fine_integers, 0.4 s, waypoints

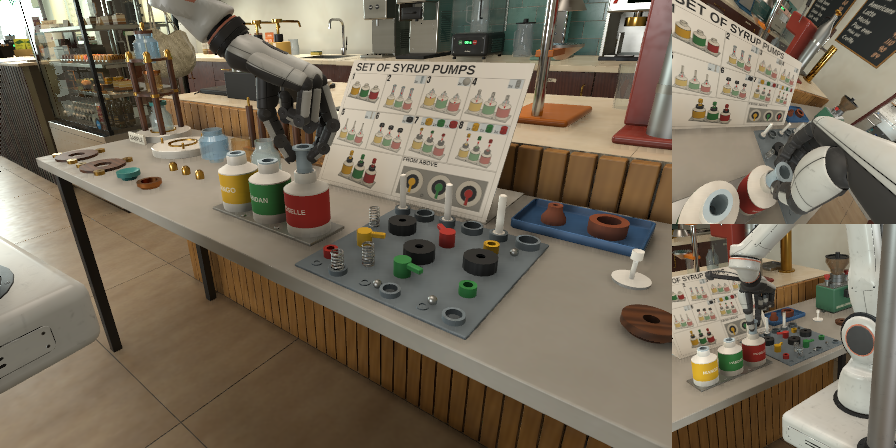R 568 -94 147, 3 -6 -100, 59 -81 7, 18, tips 21 48 176, 33 89 178, 9 86 178, -14 61 80, -31 60 72. Base. Camera 19 -576 338, 73 55 -41, 59 -81 -4
56803,-9396,14745,29235,9529,138,1823,2126,4769,17632,3341,8867,17761,850,8577,17791,-1411,6075,7980,-3132,5981,7196,0,0,0

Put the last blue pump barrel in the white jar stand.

56852,-9442,13786,29231,9530,150,361,2188,5991,17309,3236,8235,17594,898,7968,17484,-1429,6105,7966,-3081,5981,7182,2,1,0
